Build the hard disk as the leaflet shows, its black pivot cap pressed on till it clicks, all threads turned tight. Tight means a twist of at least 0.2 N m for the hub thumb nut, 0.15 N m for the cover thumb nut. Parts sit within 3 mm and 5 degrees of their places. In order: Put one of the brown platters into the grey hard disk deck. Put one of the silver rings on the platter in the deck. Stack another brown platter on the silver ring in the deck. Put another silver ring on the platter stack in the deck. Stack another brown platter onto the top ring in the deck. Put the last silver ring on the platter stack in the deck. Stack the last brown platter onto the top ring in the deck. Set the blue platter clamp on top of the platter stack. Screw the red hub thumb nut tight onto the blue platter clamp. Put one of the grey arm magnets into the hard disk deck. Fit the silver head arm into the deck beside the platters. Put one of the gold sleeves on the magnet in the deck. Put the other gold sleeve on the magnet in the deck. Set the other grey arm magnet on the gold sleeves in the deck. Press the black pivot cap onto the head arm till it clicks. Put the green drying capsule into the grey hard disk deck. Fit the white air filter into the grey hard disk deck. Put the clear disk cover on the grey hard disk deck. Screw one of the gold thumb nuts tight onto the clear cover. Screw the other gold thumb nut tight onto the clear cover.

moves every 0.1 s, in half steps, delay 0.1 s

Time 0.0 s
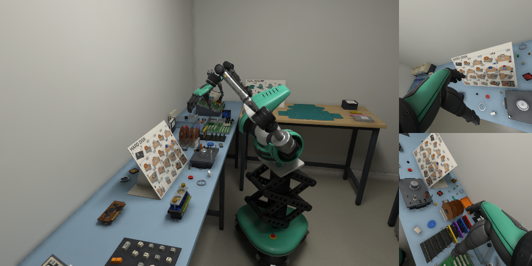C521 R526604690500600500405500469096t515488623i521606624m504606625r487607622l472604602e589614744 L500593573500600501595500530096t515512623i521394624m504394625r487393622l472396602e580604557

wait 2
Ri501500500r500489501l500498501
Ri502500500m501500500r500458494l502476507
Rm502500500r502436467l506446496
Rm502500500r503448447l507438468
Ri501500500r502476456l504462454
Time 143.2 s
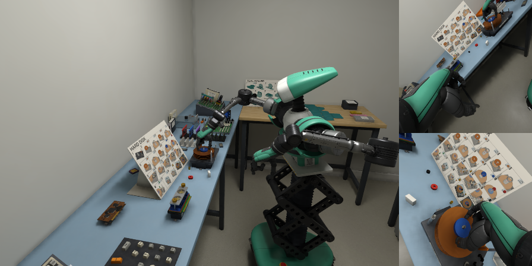C521 R504666604500600501404500473036t515511624i515581626m506544566r490541559l478541554e576606680 L562635475500600500587500451038t515490625i515417626m506457574r490460566l478461559e663605456

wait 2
Ri500501499
R500498500i500500499
hold
R500488500i500499500m500499503r500500502l500499502
R500476500i500499501m500499505r500498503l501498503
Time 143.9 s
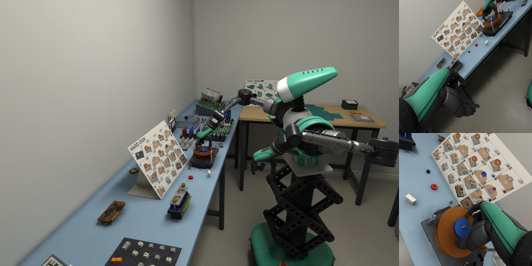C521 R504666604500600501404501473039t515510624i515584625m506544566r490541559l478541554e576606680 L562635475500600500587500451038t515490625i515417626m506457574r490460566l478461559e663605456

R502468501m500500506r500498504
R502468501m500500505l501499503
R500474500r500500502
Rr500500502l500500502
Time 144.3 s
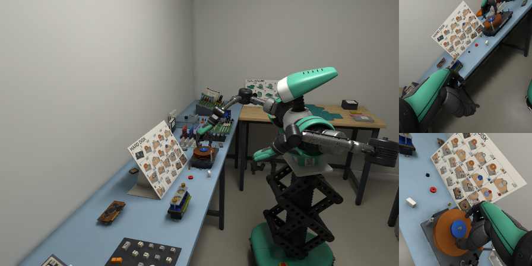C521 R504660604500600501404501473038t515510624i515583626m506544573r490539563l479539557e577605680 L562635475500600500587500451038t515490625i515417626m506457574r490460566l478461559e663605456

Rm500500501
R500500500r500500502l500500501
Rr500501501l500500501
Ri500501500
Rt500495501i500507501
Rt500487501i500515500
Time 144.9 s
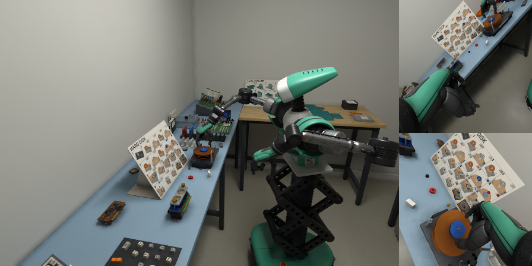C521 R504659604500600501404501473039t515510624i515583626m506543574r490540566l478539559e577604680 L562635475500600500587500451038t515490625i515417626m506457574r490460566l478461559e663605456

Rt500481499i500519498
Rt500483498i500515497
hold
hold
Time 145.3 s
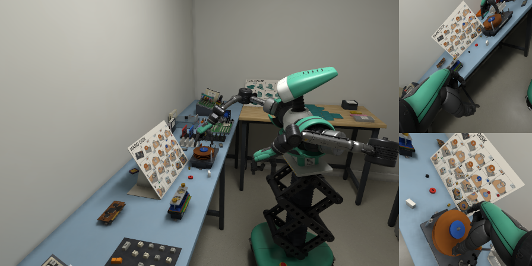C521 R504659604500600501404501473069t515490624i515604624m506543574r490540566l478539559e577604680 L562635475500600500587500451038t515490625i515417626m506457574r490460566l478461559e663605456

hold
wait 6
R491486481500502500500t500502501i500492502
R481474457500506500500t500507501i500486502
R469476427499510502500t500511501i500483496e455478433
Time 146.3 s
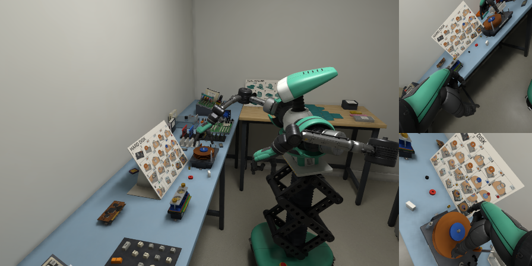C521 R502657601500600501403501474069t515489623i515601625m506543574r490540566l478539559e576604679 L562635475500600500587499451038t515490625i515417626m506457574r490460566l478461559e663605456

R459488403499512502500t500514501i500487492e445484409
R456506392500512500500i500489485e442494392
R456524392500512500500i501489487e449506387
R457544398499514502500t500501497i501491491e458522388
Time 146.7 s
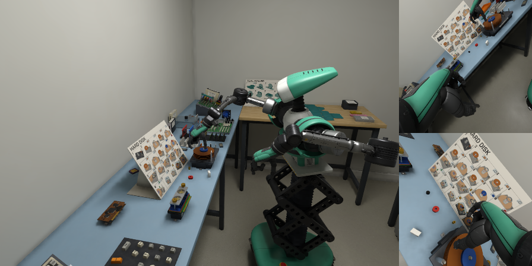C521 R494656581501600501402501483043t515504626i515581614m506543574r490540566l478539559e565601661 L562635475500600500587499451038t515490625i515417626m506457574r490460566l478461559e663605456

R461558405499514504500t500504493i501497496e467532391
R468580422499514502500t501510486i501498499e478540402
R475592441499514502500t500511484i500499500
R483586464499512502500t501510488
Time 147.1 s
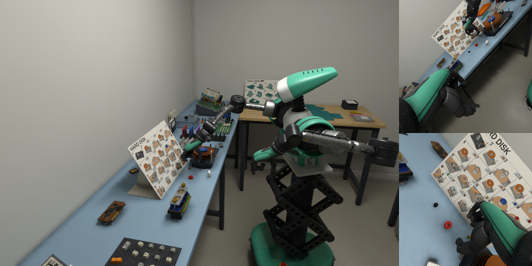C521 R486670562501600501400501493032t516512615i517575607m506543574r490540566l478539559e558607637 L562635475500600500587499451038t515490625i515417626m506457574r490460566l478461559e663605456

R492572483499508502500t499499502i500497500
R497546495t499500503i500496499m500500497r500500498l501501498
R501522498t500500499i500500499m501500500r500500501l501500500
R499506502t500503495i500499499m500500499r500500499l500500499
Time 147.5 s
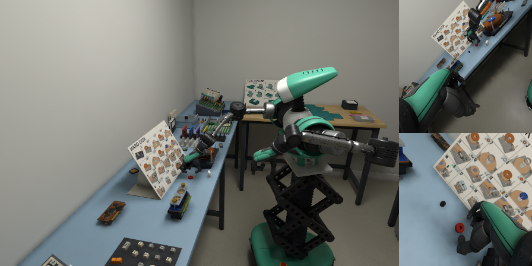C521 R484683558500600501400500498027t515515612i517572607m506544573r490540565l479539559e557616628 L562635475500600500587499451038t515490625i515417626m506457574r490460566l478461559e663605456

Rt500503496i500499500m500500498r500501498l500500498
Rt500501499m500500497r500500497
R500500500t501501499i500502501m500500502r500500502l500500502
Rt501501499r500500502l500500502
Rr500500502
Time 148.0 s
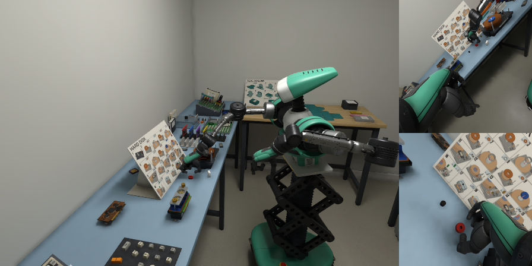C521 R484683559500600500400500498024t516519607i517571607m506543571r490540563l479539557e557616628 L562635475500600500587500451038t515490625i515417626m506457574r490460566l478461559e663605456

Rr500500501l500500501
hold
hold
R499520502
R499540504498502499500
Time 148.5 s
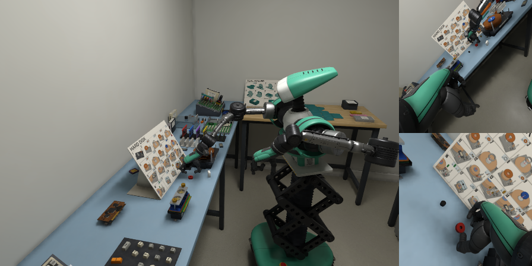C521 R484684559500600500400500498024t517520606i517573608m506544574r490540566l478539560e557616628 L562635475500600500587500451038t515490625i515417626m506457574r490460566l478461559e663605456

R499544504
R499530502
R500516500
Re501496496
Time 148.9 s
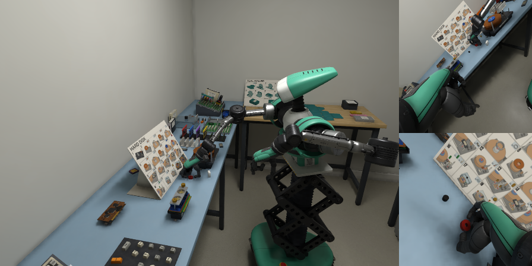C521 R484692559500600500400500499024t517520606i517573607m506544574r490540566l478539560e557621628 L562635475500600500587499451038t515490625i515417626m506457574r490460566l478461559e663605456

hold
Ri499501501
hold
Ri499502501
Rt500504500i500496501
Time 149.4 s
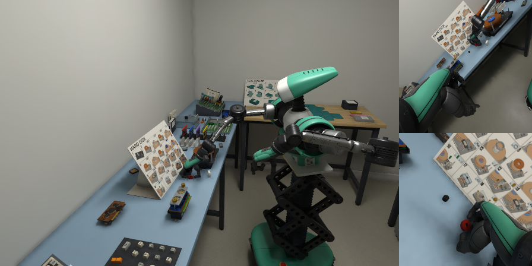C521 R484692559500600499400500499024t517520606i517573607m506544574r490540566l478539560e557620627 L562635475500600500587500451038t515490625i515417626m506457574r490460566l478461559e663604456

hold
Ri500495500
Rt501503500i501495500
Ri501495500
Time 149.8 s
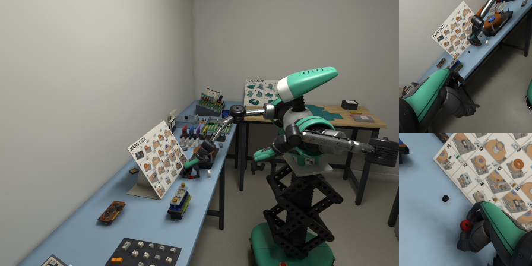C521 R484692559500600499400500499018t517523606i517569607m506544574r490540566l478539560e557620627 L562635475500600500587500451038t515490625i515417626m506457574r490460566l478461559e663604456

Rt500503500i500496501
Rt500503500i500496501
Rt500499500i500499500
Rt500501499i500498499m500500499r500500499l501500499
Rt500503498i501496498m500500497r500500497l501500497
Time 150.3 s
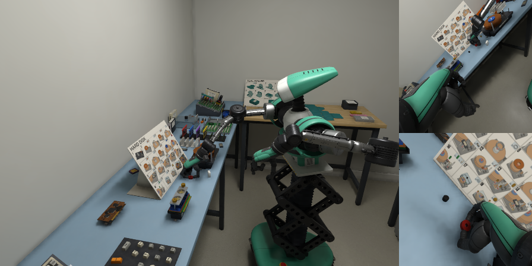C521 R484692559500600499400500499014t517525607i517565608m506544574r490540566l478539560e557620627 L562635475500600500587500451038t515490625i515417626m506457574r490460566l478461559e663604456

hold
Rt501504499i501495499m500500497r500500497l501500497
Rt500503499m500500497r500500497l501500497
Rm500500497
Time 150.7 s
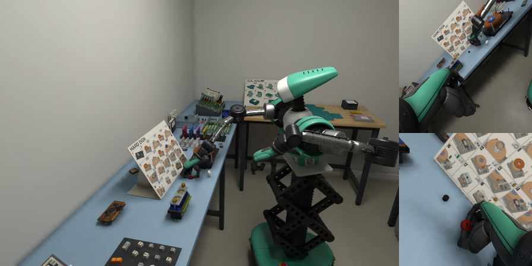C521 R484692559500600500400500499012t518527606i518565607m506544571r490540563l479539556e557620627 L562635475500600500587500451038t515490625i515417626m506457574r490460566l478461559e663604456

Rm500500497r500500497l500500498
R500494500m500500497r500500497l500500498
R500482500
R501462504500490500500m500500497r500501497l500501498
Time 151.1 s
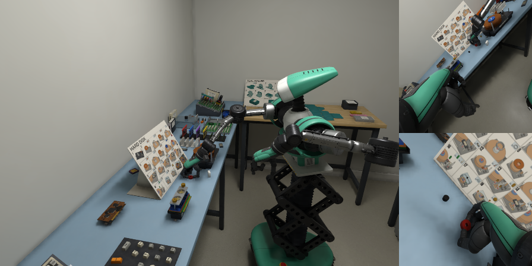C521 R484691559500600500400500499012t518528606i518565608m506544567r491540559l479539554e557620627 L562635475500600500587500451038t515490625i515417626m506457574r490460566l478461559e663604456

R504444509500474500500
R508432523500454500500
R516428540500434500500m500501498r499501499l500501499e509468592
R522430554500422500500e516476603
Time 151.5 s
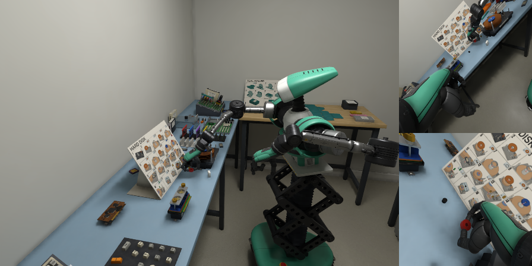C521 R486679562500600500403500474012t518528606i518565608m506544565r491541557l479540552e557615636 L562635475500600500587500451038t515490625i515417626m506457574r490460566l478461559e663604456

R527438566500418500500e523492600
R529446573500418500500r500502499l500501499
R530456577498418499500
R533466580499418498500
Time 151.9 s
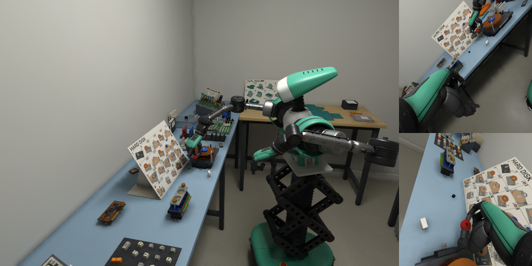C521 R491667576499600501435500424012t518528606i518565608m506545563r490543556l478542551e561612656 L562635475500600500587500451038t515490625i515417626m506457574r490460566l478461559e663605456

R532474582501418498500
R534482585501418498500
R536488585499418496500e507514512
R532498576499426496500e501508502
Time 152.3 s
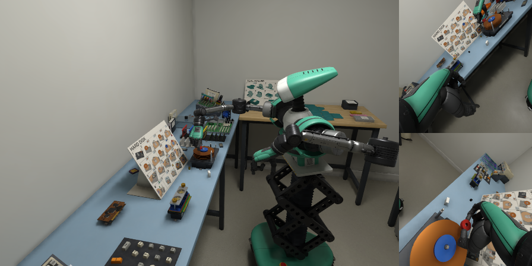C521 R498661594499600500489500401012t518528606i518565608m506545563r490543556l478542550e566618666 L562635475500600500587500451038t515490625i515417626m506457574r490460566l478461559e663605456

R524512555501440498500e496510493
R515520534501460498500e495510490
R507518512501480498500
R501512502
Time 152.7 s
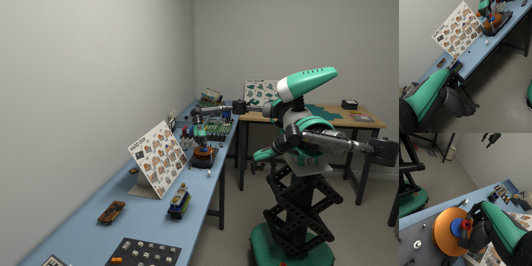C521 R503663604500600499527499404012t518528606i518565608m506545563r490543556l478542550e566620666 L562635475500600500587500451038t515490625i515417626m506457574r490460566l478461559e663605456

hold
hold
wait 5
R502502501501500498500
R504506501499500498500
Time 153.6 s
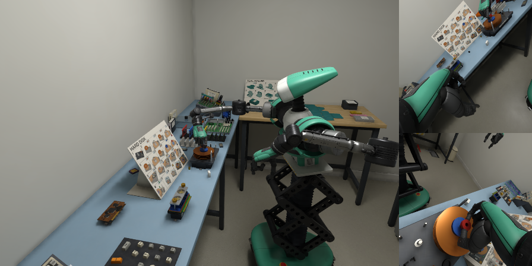C521 R503664604500600500528500404012t518528606i518565608m506545563r490543556l478542550e565621666 L562635475500600500587500451038t515490625i515417626m506457574r490460566l478461559e663605456

R502508501497500497500
R502508501
R502506499
R501506498
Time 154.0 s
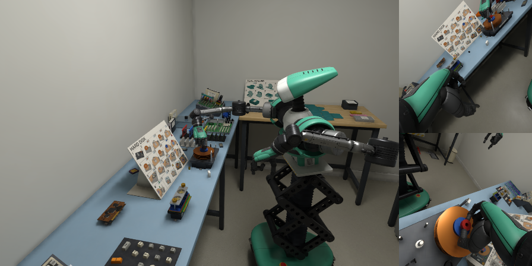C521 R503666604502600498528498404012t518528606i518565608m506545563r490543556l478542550e565622666 L562635475500600500587500451038t515490625i515417626m506457574r490460566l478461559e663605456

R500506500
R500508500
R500508500
R500510500
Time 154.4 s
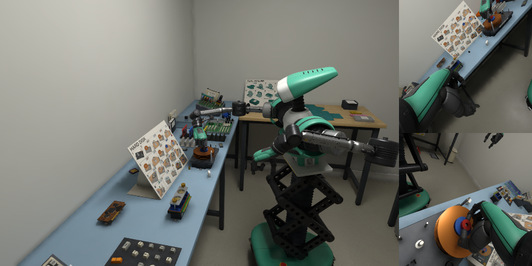C521 R503668604502600498528498404012t518528606i518565608m506545563r490543556l478542550e565623666 L562635475500600500587500451038t515490625i515417626m506457574r490460566l478461559e663605456

R500498500
hold
R500498500
hold
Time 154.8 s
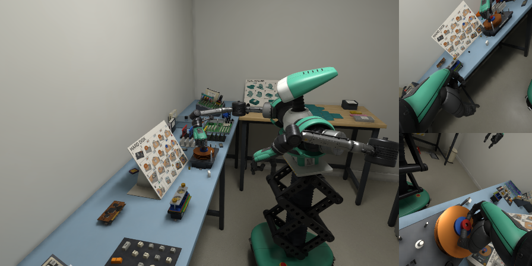C521 R503668604502600498528498404012t518528606i518565608m506545563r490543556l478542550e565623665 L562635475500600500587499451038t515490625i515417626m506457574r490460566l478461559e663605456

Rt499502499i501494497
hold
R500498500500514500500
R499500502500558500500
R501500504500596500500e555488583
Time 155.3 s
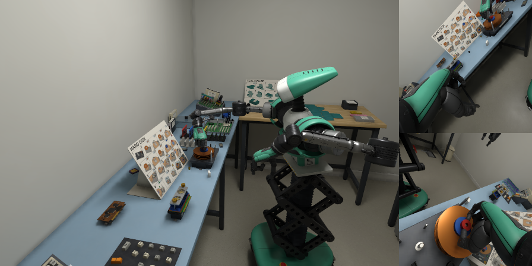C521 R503668604502600499519498402012t517527607i518565607m506545563r490543556l478542550e566623667 L562635475500600500587500451038t515490625i515417626m506457574r490460566l478461559e663605456

R503498503499606502500
R503498503499600502500
R502498501498592501500
R502498501498588499500
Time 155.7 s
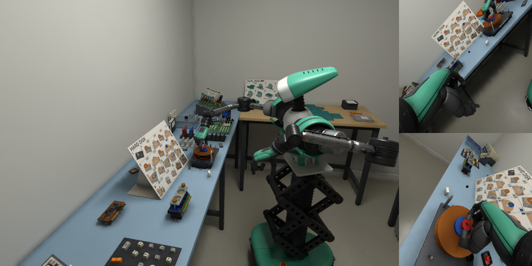C521 R503668604500600498447499415012t516528606i518565607m506545563r490543556l478542550e576619681 L562635475500600500587500451038t515490625i515417626m506457574r490460566l478461559e663604456

R504498501500586500500
R504498501500590500500
R504498499500594500500
R502498499502600501500
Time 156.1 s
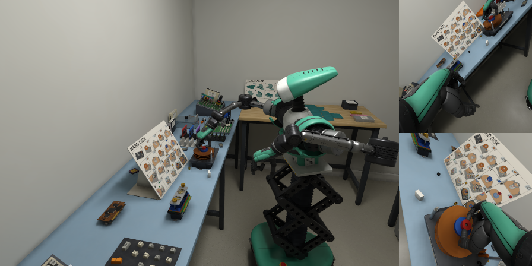C521 R504668605499600498406498465012t516528606i518566607m506545563r490543556l478542550e579615684 L562635475500600500587499451038t515490625i515417626m506457574r490460566l478461559e663604456

R502500499502610501500e449490439
R502500499502618501500
R502498499502620501500e439498407
R502498499504622499500e445498397
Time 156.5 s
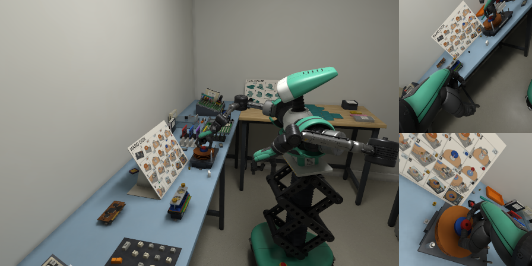C521 R504668604498600498410499544012t516528606i518566607m506545563r490543556l478542550e570614673 L562635475500600500587499451038t515490625i515417626m506457574r490460566l478461559e663605456

R503500497503622497500e453478389
R503502497503620497500e465452384
R503500497504620499500e478446383
R501498498504620499500e485470387
